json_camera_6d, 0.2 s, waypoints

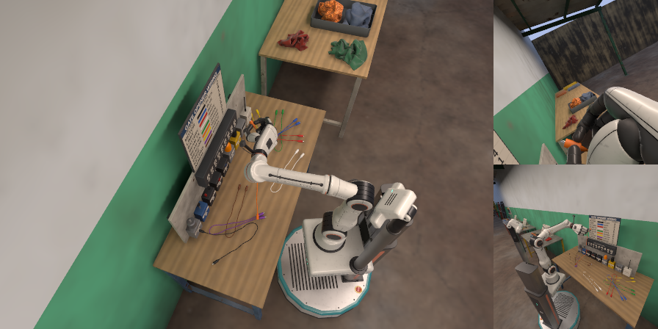R 26 -182 1538, -44 -46 77, 81 -58 11, 0, tips 25 52 154, 26 80 156, 9 64 89, -14 61 79, -31 60 72. Base. Camera 1819, -5 -50 -87
{"arm": {"position": [0.026, -0.182, 1.538], "rotation": [-0.394, -0.670, -0.629, 0.805, -0.581, 0.115], "gripper": 0.000, "thumb": [0.025, 0.052, 0.154], "index": [0.026, 0.080, 0.156], "middle": [0.009, 0.064, 0.089], "ring": [-0.014, 0.061, 0.079], "little": [-0.031, 0.060, 0.072]}, "base": [0.000, 0.000, 0.000]}

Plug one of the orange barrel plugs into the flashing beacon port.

{"arm": {"position": [0.072, -0.232, 1.530], "rotation": [-0.310, -0.698, -0.646, 0.877, -0.472, 0.090], "gripper": 0.000, "thumb": [0.027, 0.063, 0.149], "index": [0.028, 0.069, 0.150], "middle": [0.009, 0.064, 0.089], "ring": [-0.015, 0.061, 0.080], "little": [-0.030, 0.059, 0.073]}, "base": [0.000, 0.000, 0.000]}
